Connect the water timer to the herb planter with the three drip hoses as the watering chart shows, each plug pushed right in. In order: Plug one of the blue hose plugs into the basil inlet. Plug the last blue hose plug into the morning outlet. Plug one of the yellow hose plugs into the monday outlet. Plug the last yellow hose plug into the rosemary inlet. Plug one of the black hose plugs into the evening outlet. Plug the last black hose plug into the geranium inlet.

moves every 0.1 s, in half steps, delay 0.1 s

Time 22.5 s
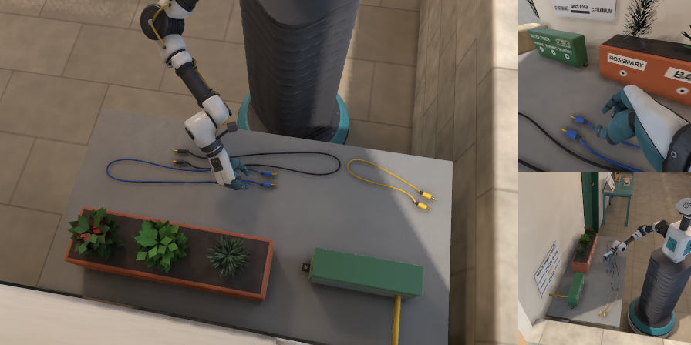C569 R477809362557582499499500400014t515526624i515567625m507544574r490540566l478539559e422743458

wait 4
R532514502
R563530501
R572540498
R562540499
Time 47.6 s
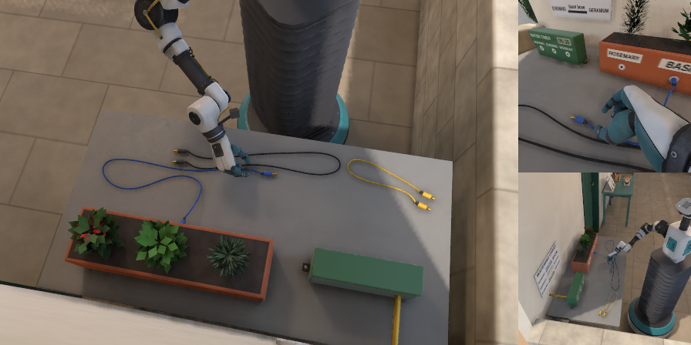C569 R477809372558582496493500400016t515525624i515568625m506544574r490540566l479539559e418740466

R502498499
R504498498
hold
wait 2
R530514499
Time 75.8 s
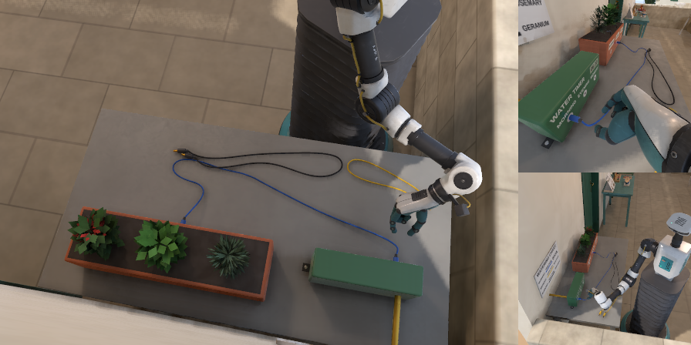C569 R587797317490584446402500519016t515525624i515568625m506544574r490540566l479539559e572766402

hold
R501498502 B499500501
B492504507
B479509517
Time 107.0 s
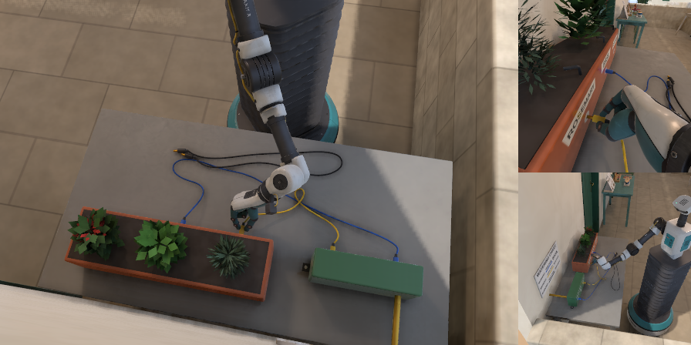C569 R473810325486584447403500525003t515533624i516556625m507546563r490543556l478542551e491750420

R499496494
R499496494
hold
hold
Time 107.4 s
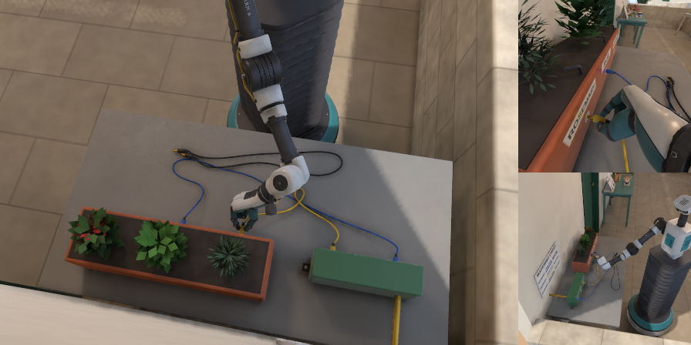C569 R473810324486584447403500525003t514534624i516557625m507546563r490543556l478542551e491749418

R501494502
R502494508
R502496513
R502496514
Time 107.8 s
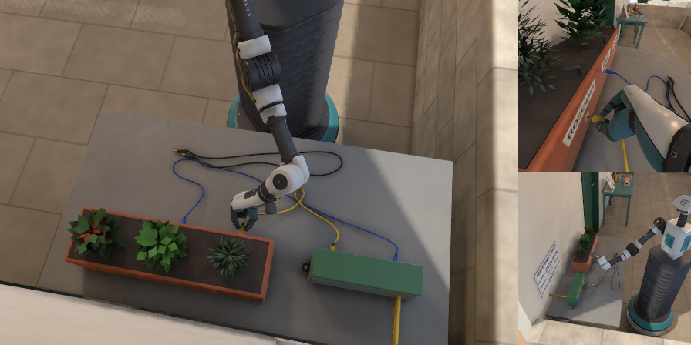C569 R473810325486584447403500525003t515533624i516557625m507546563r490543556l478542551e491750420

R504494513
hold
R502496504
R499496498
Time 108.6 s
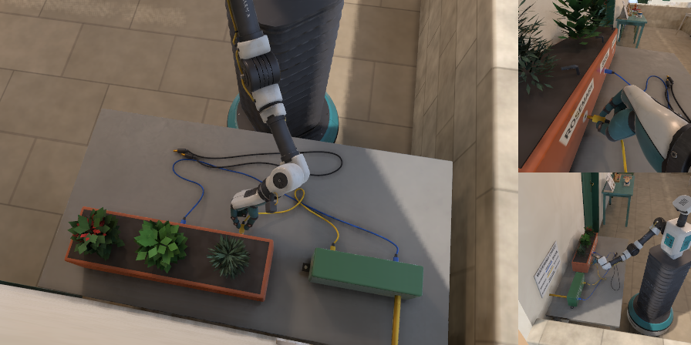C569 R473810325486584447403500525003t515533624i516557625m507546563r490543556l478542551e490752421

R502494504t504519493i503483493
R504492503
R503492501
hold
hold
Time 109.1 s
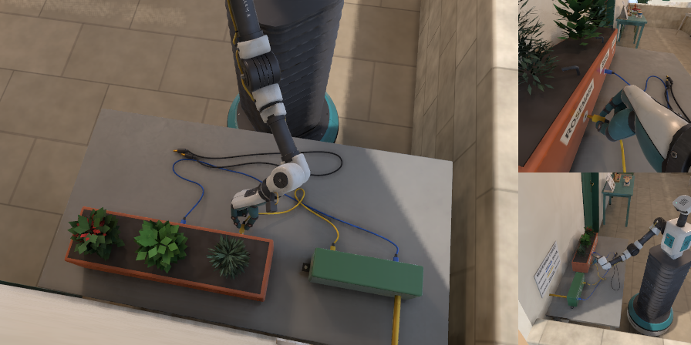C569 R474809325486584447403500525003t516534624i516557625m507546563r490543556l478542551e490752421

hold
R502496504
hold
R504496503
R502496499
hold
R499496498
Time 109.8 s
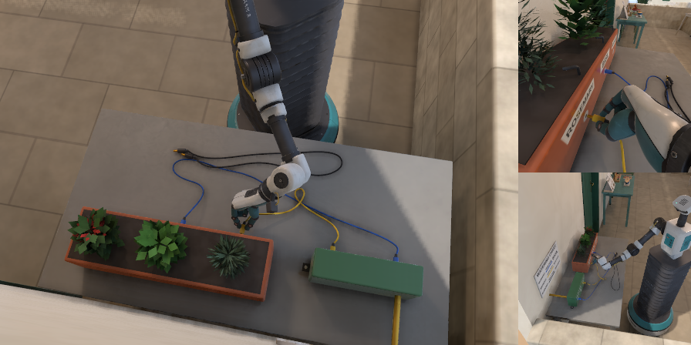C569 R474809325486584447403500525003t516534624i516557625m507546563r490543556l478542551e491751421

R499496498
R499494498
R499494498
R499496498
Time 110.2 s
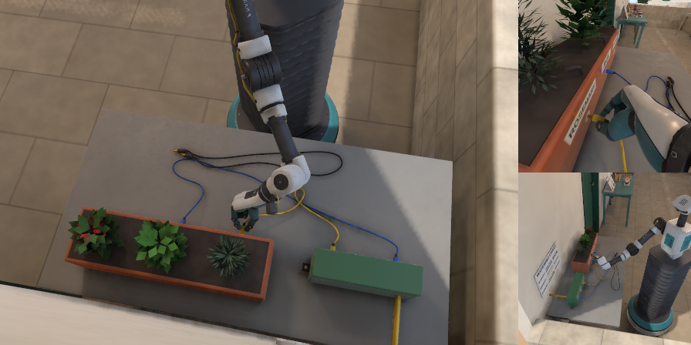C569 R474809324486584447403500525003t516534624i516557625m507546563r490543556l478542551e491750419

R499496498
R499496498
R499494498
hold
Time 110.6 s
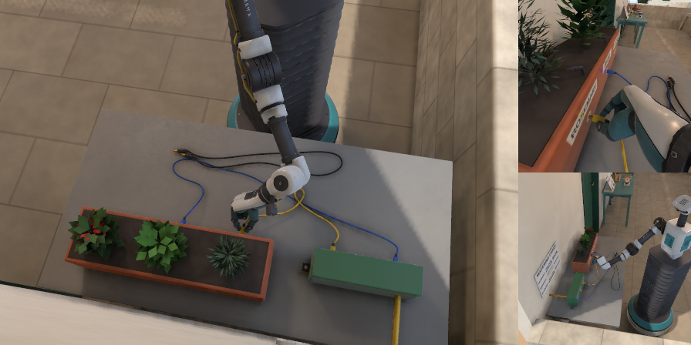C569 R474809324486584447403500525003t516534624i516557625m507546563r490543556l478542551e491749418

hold
hold
R498496496
R497496495
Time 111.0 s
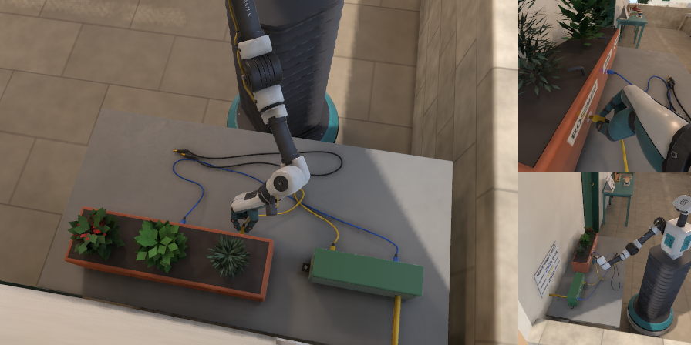C569 R474809323486584447403500525003t515534624i516557626m507546563r490543556l478542551e491749418

R498496492
R498494492t503514496i502487495
R499494498t501505499i501495499
R501496506500498500500t501499500i500501500
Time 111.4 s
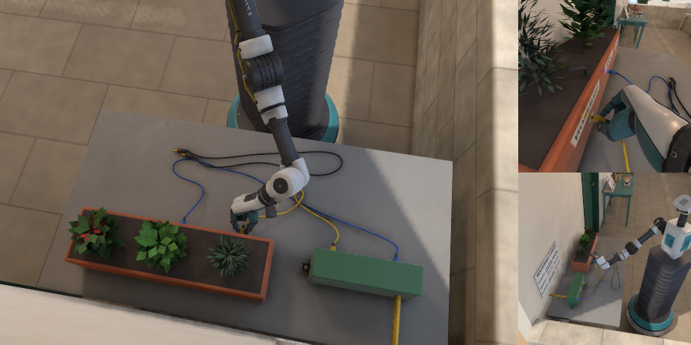C569 R473809322486584447403500525003t514534624i516557626m507546563r490543556l478542551e492746416

R504502522500492500500t501497500i500503500
R507504537500488500500t500495500i499504500
R505504533t500496500i499503500
R504498518498496501500t500499500i499504500m500500502r500499501l500499501
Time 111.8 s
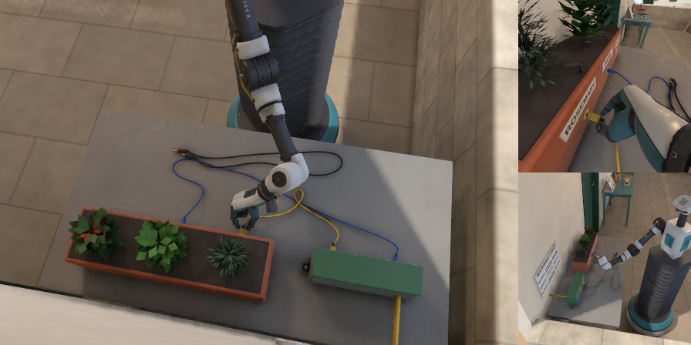C569 R474810326489584447402500520009t515530624i515561626m507546563r490543556l478542551e489754422

R503496505m500498506r500497503l500500503
Rt500505501i501495500m499498511r500498510l501497508
hold
Rt500505500
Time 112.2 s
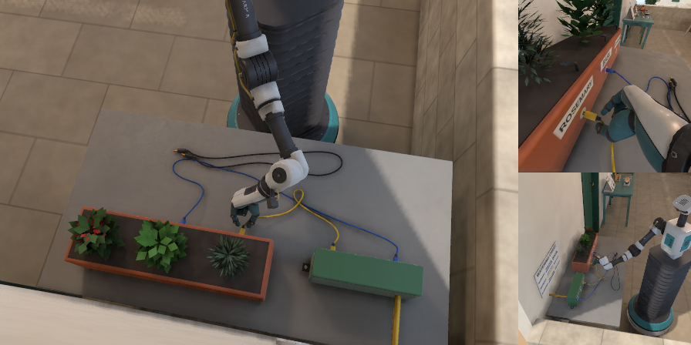C569 R474811327489584446402500519006t515531625i516561626m506543571r490540563l478539557e488756425

Rt500504499i500495499
Ri500499500
R499496498t500502500
R498496492i500501500
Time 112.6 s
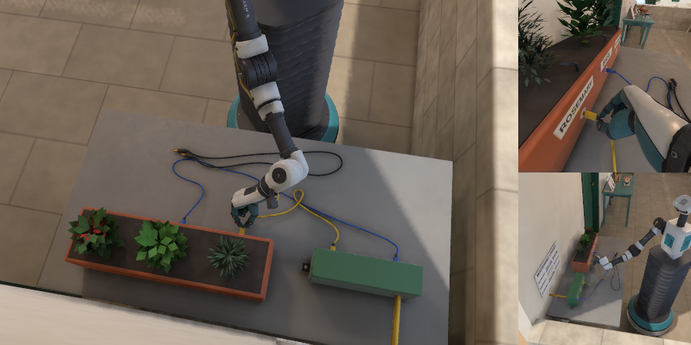C569 R474811327489584446402500519000t515535624i516557626m506544574r490540566l479539559e488756425

R499494489t500502500
R501492488i500497499
R501492488t500503500i500498500
R501492488t501505499i501495499
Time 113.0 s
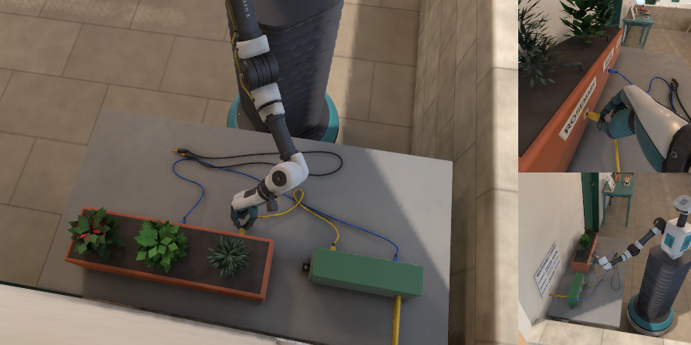C569 R474810325489584447402500519000t514536625i516558626m506544574r490540566l479539559e489754423

R500492487t502509497i502490496m500500498r500500498l500501498
R498494487t503510497i502488496m501500497r500500497l501500497
R499492489t505507498i502490497r500500497l501501497
Rt506509498i502489497m500500497r500500497l501501498
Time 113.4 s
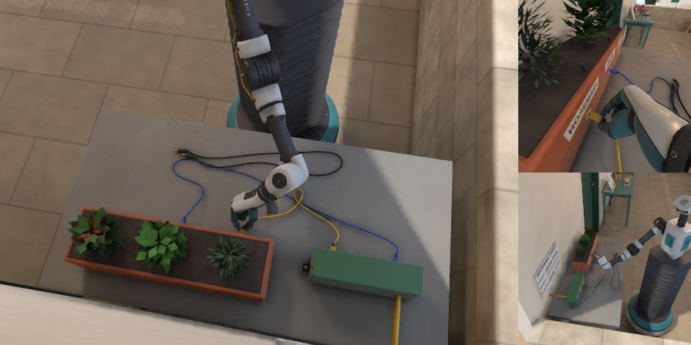C569 R474810324489584447402500519000t511537624i516559626m506544572r490540564l479539557e490751420

R500492500t507514496i503483494m500500497r500500497l500500498
R499496507t508519493i504479491m500500497r500500497l500500498
R498496510m500500497r500500497l500500498
R501496511t505520493i502479492m500500497r500501497l500501498
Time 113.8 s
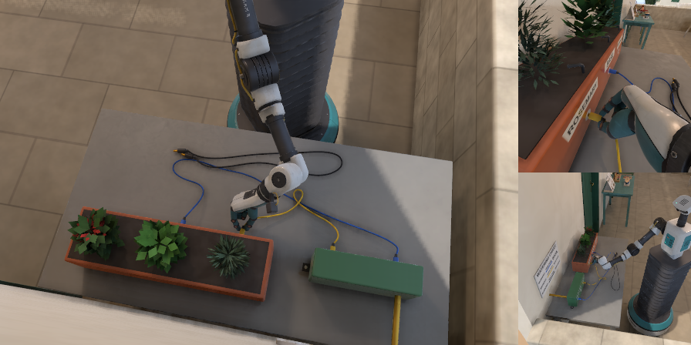C569 R474810324489584447402500519000t513537624i519558626m507544568r490540560l479540554e490752421

Rm500500497l500501498
hold
R502496508t504518494i501481492m500500497r500501498l500501498
R502496508t504520493i502479491m500501498
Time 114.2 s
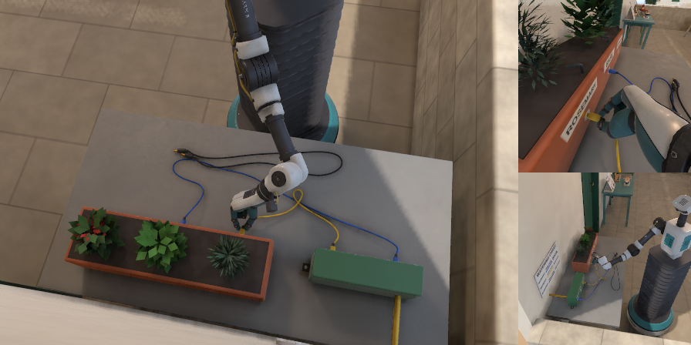C569 R474810325489584446402500519000t513536624i518558626m507544565r490541558l478541552e489754423

hold
Rt503518494i500480492r500501500l500500501
Rt501509497i497489495m500499505r500499504l501499503
Rt501498499i496500498m500500506r500498508l501498507
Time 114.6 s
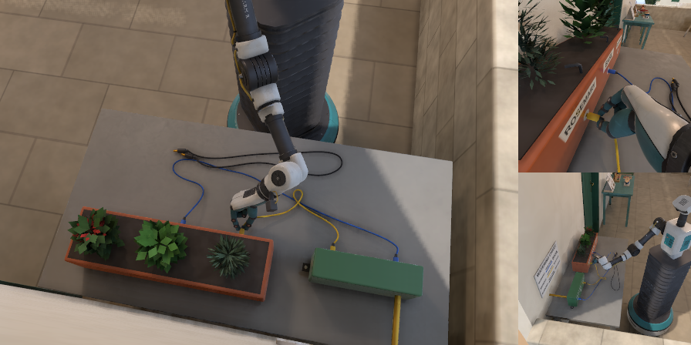C569 R474810325489584446402500519000t515536625i521557627m507545563r490542557l478541551e489754423

Rt501494500i497506499m500498508l500499504
Ri498507500m500500507
Rt500496500i498506500r500500502l500500502
Ri499502500r500500502l500500502
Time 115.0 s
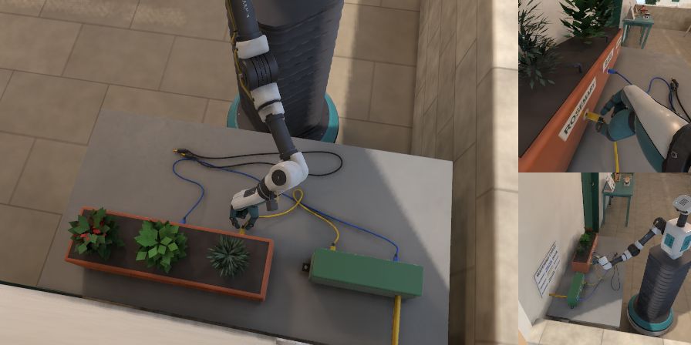C569 R474810325489584446402500519007t515531625i516563625m507543573r490540564l478540556e489754423

Ri499500500
R501496506l500500501
R502496513l501499501
R502496514t500505500i501495500l501499501
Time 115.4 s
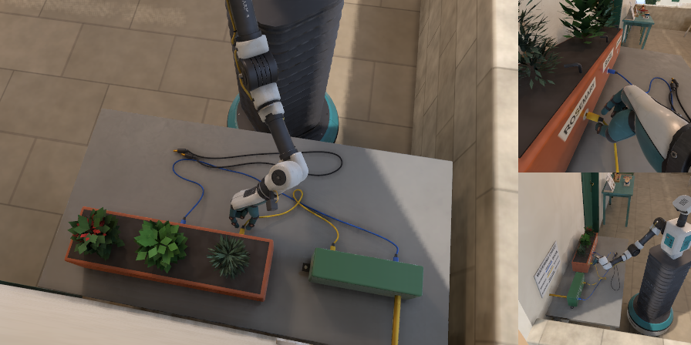C569 R474810326489584446402500519009t515530624i515564625m507544574r490540566l478540559e489755423

hold
Ri501495500
Ri500497499
Rt501508498i501492498m500500498r500501498l500500499
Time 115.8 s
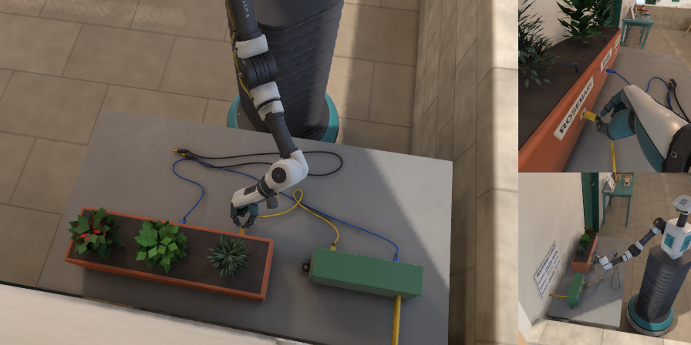C569 R474810327489584446402500519002t515534624i516559625m507544574r490540566l479539559e488756425

Rt500503499i500497499m500499500r500501500l500500501
Rt501509497i501493498m500500498r500500498l500500499
Rt501515495i502486495m500500497r500500497l500500497
R500494500t502517494i503484494m500500497l501500497
R502494495m500500497r500500497l501501497
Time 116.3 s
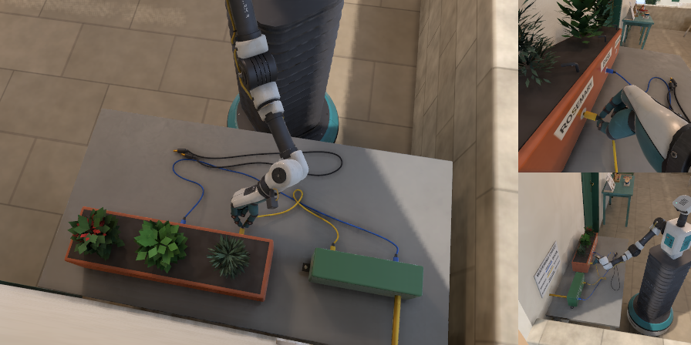C569 R474810327489584446402500519000t515537624i516555624m507544572r491540564l479539558e488756425

R501494488t502515495i502487495m500500497r500500497l501501498
R501492484t501512496i501490496m500500497l500500498
R499492480t502516494i502486494m500500497r499500497l500500498
R499492479t503517494i503484494m500500497l500500498
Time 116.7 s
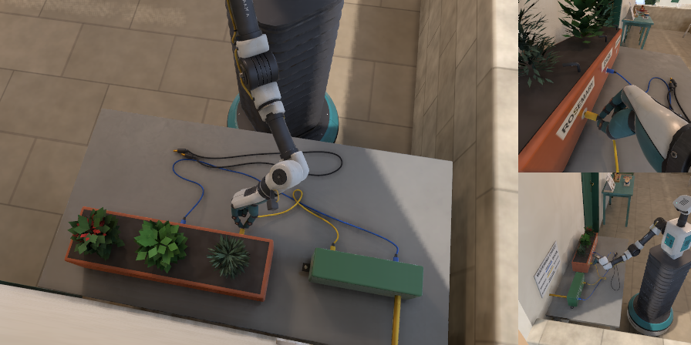C569 R474810326489584447402500520000t514537624i516555625m507544568r491540560l479540555e489754423

R499492480m500500497r500501498l500501498
R502490481m500500497r500501498
Ri503484493m500501498l500501499
R498490483t503515495i503485494r500501499l500501499
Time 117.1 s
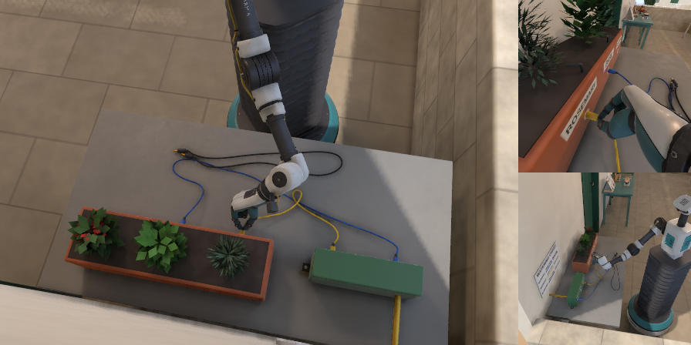C569 R474810325489584447402499520000t514538624i516555625m507544564r490541557l479540552e490752421

R498488486t503514496i502487495m500501499
R500488487t504513496r500501499l500501499
R501494493t503506498i500494498m500500501r499501500l500500501
R501500502t503504499m500499503r500500502l501499502
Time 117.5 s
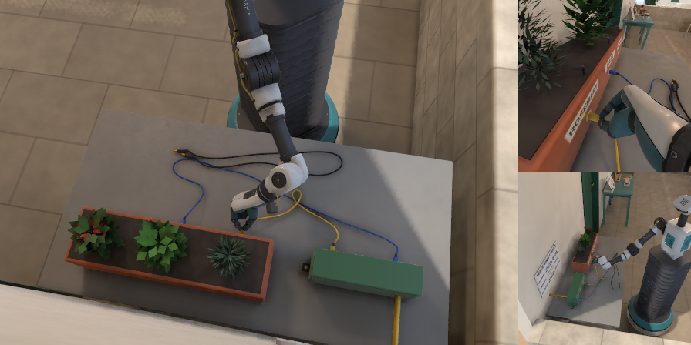C569 R474809324489584447402500520000t513540623i516554625m507545563r490542556l478542551e490752420

R502502508m500499504r500500503l501499503
R501502511m500499504r500499503
R501502511l500499502
hold
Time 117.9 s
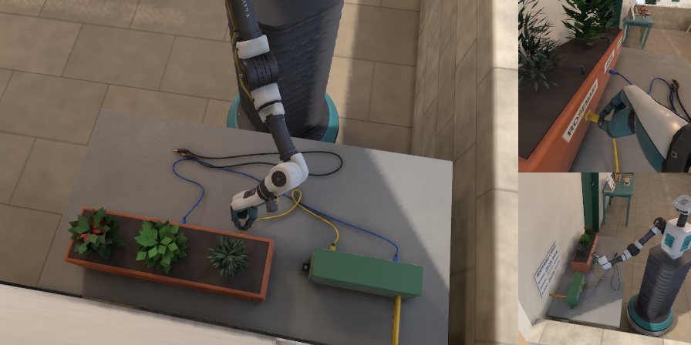C569 R474809324489584446402500519000t515539624i516553625m507544567r490542559l479541554e489754422

hold
hold
hold
Rm500500501r500500501
Rt500500499i500501500m499500502r500500502l501500502
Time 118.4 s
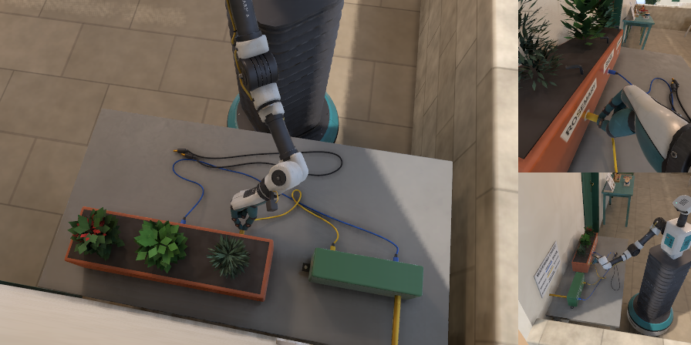C569 R474809325489583446402500519000t516540624i517552624m507544568r490541560l478540555e489754423

Rt499492500i499509501r500499504l500500502
Rt499487501i498515501m500500502r500499505
Rt499487501i498515501m500500502r500499503l500500502
Ri499508500m500500502r500500502
Rt500497500m500500502
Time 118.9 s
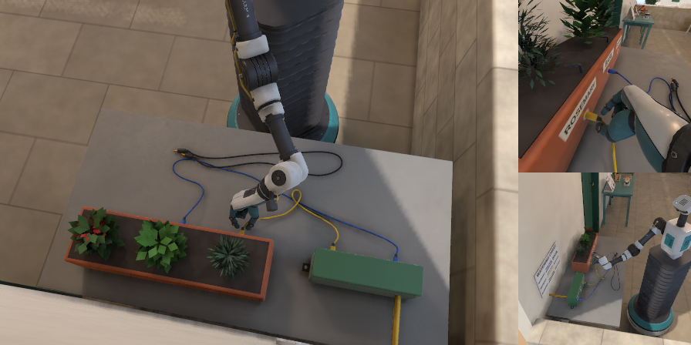C569 R474810325489584446402500519011t515529624i515565625m506544571r490540565l478540557e489754423

Rm500500502l500500501
R503492505m500500502
R502478514
R507462528l501499501
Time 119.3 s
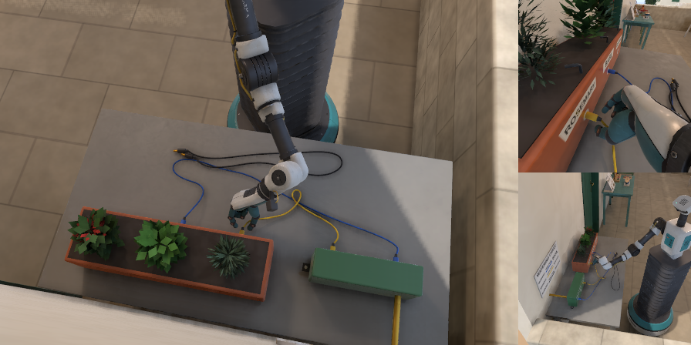C569 R474810325489584446402500519015t515526624i515568625m506544574r490540566l478540559e489755423

R507452543
R510448553
R511452555
R510462548
